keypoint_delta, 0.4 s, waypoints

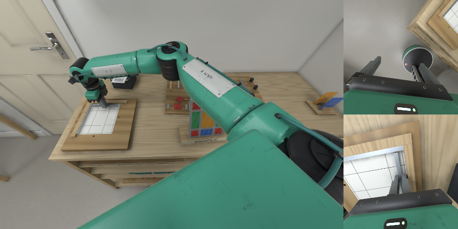R -352 511 465, 0 100 0, -3 0 100, 9. L -507 275 27, 0 100 0, 88 0 47, 110. Base. Head -28 52. Camera 549, 0 79 62, 100 0 0

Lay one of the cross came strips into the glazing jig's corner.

R500503500500500510501500492 L500500500500500500500500500
